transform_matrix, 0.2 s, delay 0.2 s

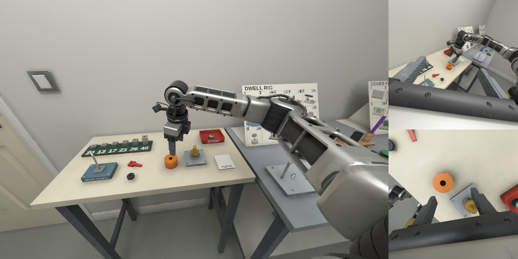R 511 -162 95, 15 2 -99, 74 -67 10, 72. L 431 265 355, 25 -95 -19, -97 -25 -1, 110. Base. Head -27 31. Camera 121 -41 402, 77 -39 -51, -45 -89 0
right matrix: 0.660 0.736 0.154 0.511 0.742 -0.670 0.022 -0.162 0.119 0.100 -0.988 0.095; gripper: 0.072
left matrix: 0.041 -0.967 0.251 0.431 -0.185 -0.254 -0.949 0.265 0.982 -0.008 -0.189 0.355; gripper: 0.110
base: 0.000 0.000 0.000
head: -0.467 0.534

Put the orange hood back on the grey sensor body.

right matrix: 0.448 0.893 0.037 0.513 0.893 -0.449 0.010 -0.140 0.026 0.029 -0.999 0.086
left matrix: 0.041 -0.967 0.250 0.431 -0.184 -0.254 -0.950 0.265 0.982 -0.008 -0.189 0.355
head: -0.465 0.534
